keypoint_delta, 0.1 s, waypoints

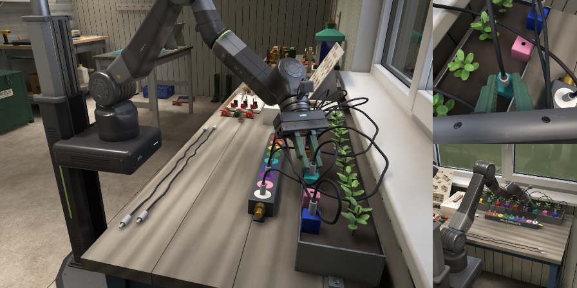R 206 315 628, 16 71 -69, -98 0 -22, 19. Base. Camera 1278, 0 39 92, 100 1 0

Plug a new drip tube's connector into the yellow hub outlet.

R500501499501501502501501502 B500500500
